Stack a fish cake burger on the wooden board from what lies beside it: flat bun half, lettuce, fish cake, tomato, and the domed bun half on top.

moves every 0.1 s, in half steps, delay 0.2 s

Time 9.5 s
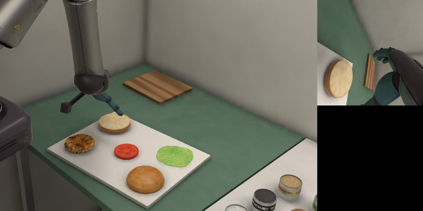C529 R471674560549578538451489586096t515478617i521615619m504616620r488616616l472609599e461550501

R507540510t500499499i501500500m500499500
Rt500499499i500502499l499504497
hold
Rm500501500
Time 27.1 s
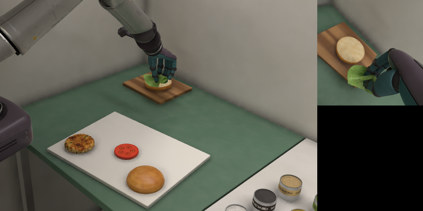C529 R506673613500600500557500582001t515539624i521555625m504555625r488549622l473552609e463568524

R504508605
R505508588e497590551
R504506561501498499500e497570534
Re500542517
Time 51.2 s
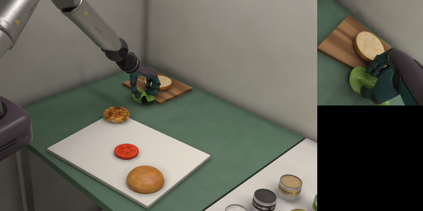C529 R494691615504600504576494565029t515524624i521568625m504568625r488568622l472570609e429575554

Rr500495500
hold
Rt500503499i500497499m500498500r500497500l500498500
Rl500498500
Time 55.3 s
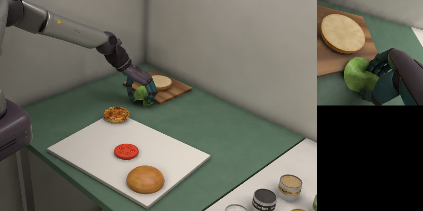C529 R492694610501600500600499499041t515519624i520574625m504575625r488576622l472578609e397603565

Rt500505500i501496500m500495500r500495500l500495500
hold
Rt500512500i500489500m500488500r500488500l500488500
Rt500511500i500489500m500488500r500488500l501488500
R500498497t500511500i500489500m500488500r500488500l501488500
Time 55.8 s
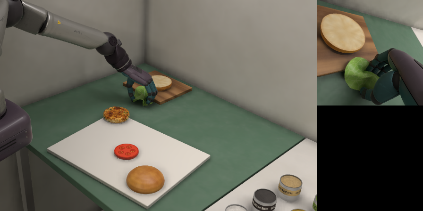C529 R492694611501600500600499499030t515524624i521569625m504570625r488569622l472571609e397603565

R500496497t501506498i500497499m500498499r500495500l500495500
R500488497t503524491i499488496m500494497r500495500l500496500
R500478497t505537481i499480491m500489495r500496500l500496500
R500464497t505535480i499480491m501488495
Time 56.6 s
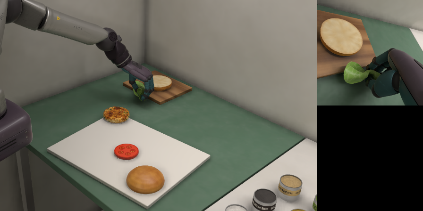C529 R492687610501600500600499499000t516547620i523557624m505555623r488554622l472556609e396598564

R500432497t504520490i498482493m500493498r500498500l500498500
R500446497t502516493i496485494r500498500l500498500
Rt501510496i494489496m500495498r500498500l500498500
R501486499t501504499i497491497m500496499
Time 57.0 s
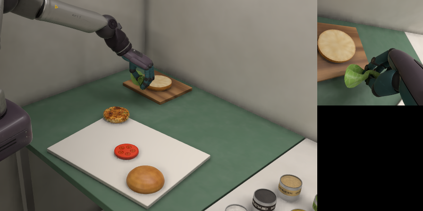C529 R492677610501600500600499499000t516547620i525556625m504555624r488552622l472554610e395590563

Rt501501500i499492498m500497499r500499500
Rt501498501i499493498m500498499
Rt501497501i499494498m501498499r500499500l500499500
Rt501497502i499496499
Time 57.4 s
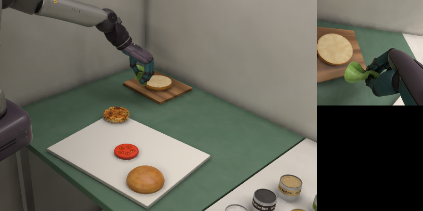C529 R492675611501600500600499499000t514545621i522557626m503555625r488550622l472552610e395589563

Rt501497501m500499500
Ri499498499
Rt501499500
hold
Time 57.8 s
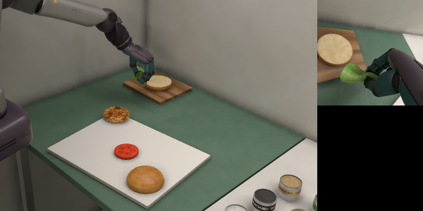C529 R492674611501600500600499499000t515540623i521555625m504554625r488550622l472552610e395589563

Ri500499500
hold
Rt500500501
hold
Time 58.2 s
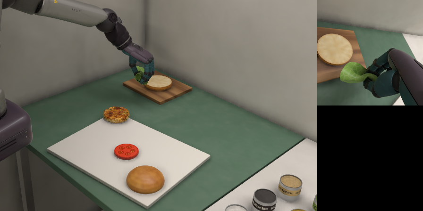C529 R492674611501600500600499499000t515539624i521555625m504554625r488550622l472552610e395589563

hold
Rr500499500l500499500
Rm500499500
R506500506500492500500
R514502517500478500500e523496500
R524504530501464501500i500499500r500499500e541490499
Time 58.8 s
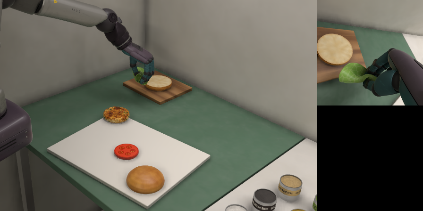C529 R492675611501600500600499500001t515538625i521554625m504553625r488549622l472551610e396589563

R526506536501458501500e552484496
R529506536501456501500
R528506537500456500500l501499500
R528506537501456499500
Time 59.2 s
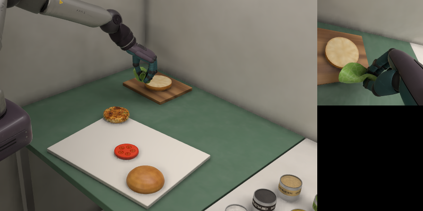C529 R496676617500600500598500522000t515538625i521554625m504553625r488548622l472551610e403587562

R529506539501456499500
R529506539503456500500
R529504539501456501500
R528504537501456501500
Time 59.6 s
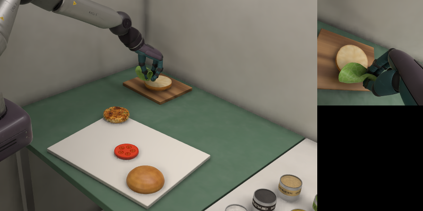C529 R501678624500600500589500546000t515538625i521554625m504553625r488548622l473550610e416584560

R528504537501456501500
R528504537503458500500
R526504536503460500500
R522502526503468500500
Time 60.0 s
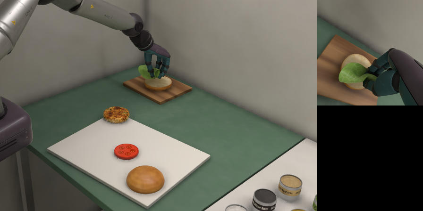C529 R505678630500600500576500565000t515538625i521554625m504553625r488548622l473550610e431584556

hold
R506500503
hold
hold
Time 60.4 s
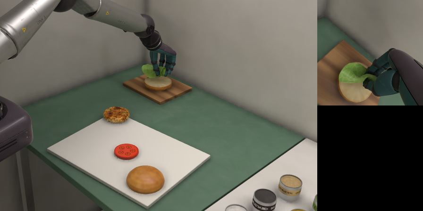C529 R509679634500600501564500577000t515538625i521554625m504553625r488548622l473550610e439587554

hold
R500506497
R501512499499500499500
R501518499
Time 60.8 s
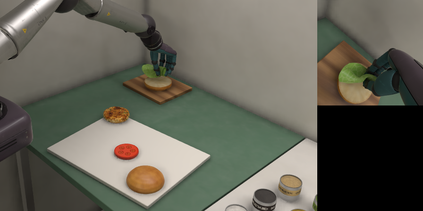C529 R509679635500600501564500577000t515538625i521554625m504553625r488548622l473550610e439587554

R500518500i500499500
R500512497t500499499i500501500m500502500r500504500l499504500
R500506497t500495500i500506500m500507501r499511501l499509500
Rt500493500i500509500m500510500r500514500l499511500
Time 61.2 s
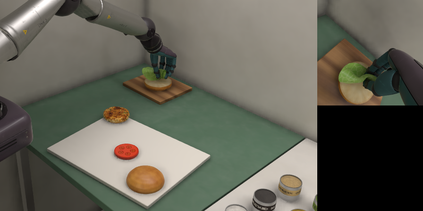C529 R509683635500600500563500577001t515538624i521554626m504553625r488549622l473550609e439590554

Rt500493500r500511500l500512500
Rt500496500r500506499l501507500
Rl501505500
R500498497
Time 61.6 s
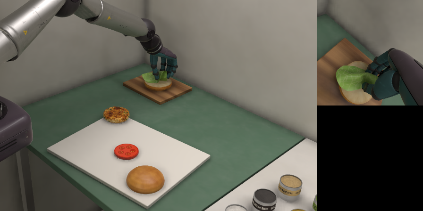C529 R509683635500600500563500577018t515531624i521563626m504563625r487563622l473564609e439590554

Rt500495500i500505500m500505500r500506500l500506500
Rt500493500i500507500m500507500r500507500l500507500
R500500497
hold
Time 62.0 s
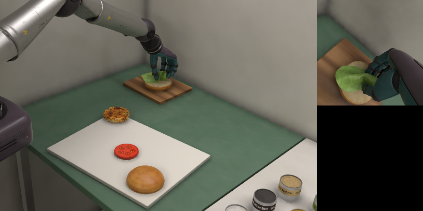C529 R509683635500600500563500577026t515526624i521567626m504567625r487568622l473570610e439590554

hold
hold
Rt500495500i500505500m500505500r500506500l500506500
Rt500492500i500508500m500508500r500508500l500508500
R500500497
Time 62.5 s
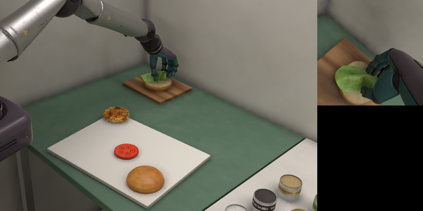C529 R509683635500600500564500577037t515521624i521573626m504573625r487574622l473576610e439591554

hold
hold
hold
Rt500495500i500505500m500505500r500505500l500505500
Rt500492500i500508500m500508500r500509500l500506500
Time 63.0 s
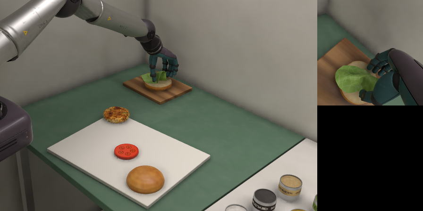C529 R509683635500600500564500577048t515515624i521578626m504578625r487578621l473581610e439591554

R500496497
Rl500502500
Rl500503500
hold
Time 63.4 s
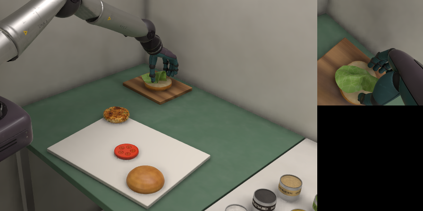C529 R509683635500600500563500577062t514508624i521586626m504586625r487587622l473586610e439591554

Rt500494500i500506500m500506500r500505500l500506498
R500496497t500492500i500507500m500507500r500507500l500506498
R500492497t500495500i500505500r500505500l500504498
R499484496t500494500i500506500m500506500r500506500l500505498
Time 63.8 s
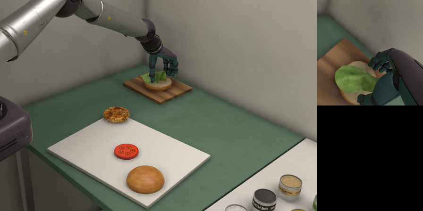C529 R509683635500600500564500577075t515502624i521592626m504592625r487593622l472593608e439591554

R499476496l500504498
R500466497l500503499
R500458497
R500454497
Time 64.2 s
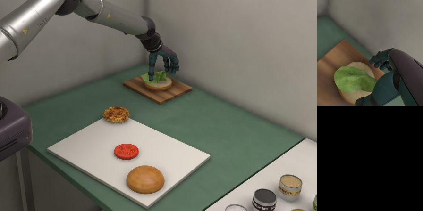C529 R509680635500600500564500577084t514497624i521597626m503596625r487597622l473596607e439588554

R499454499
R500466497
hold
R500492497
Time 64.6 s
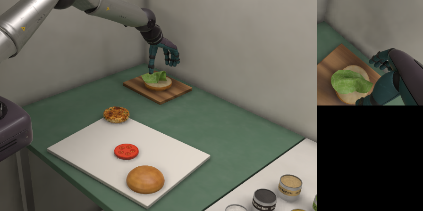C529 R509673635500600500563500577085t514497624i521597626m503596625r487597622l472597606e438584553

hold
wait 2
R493514499501504499500t501506500i500495500m501494500r501494500l500495502
R486528503501508499500t501512500i500489500m501488500r501488500l500489503
R477544505501512499500t500511500i500490500m500488500r500488500
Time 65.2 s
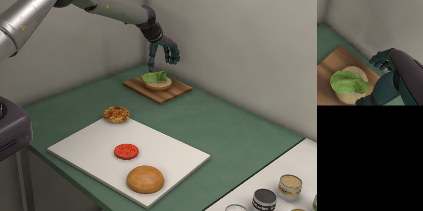C529 R509672635500600500564500577084t514497624i521597626m504596625r487597622l472597606e437584553

R477546508501512499500t500511500i500490500m500488500r500488500l500487501
R482542504501510499500t500510500i500490500m500488500r500488500l500487500
R489532503t500510500i500490500m500488500r500488500l500489500
R496526499t500509500i500490500m500495500r500495500l500495500
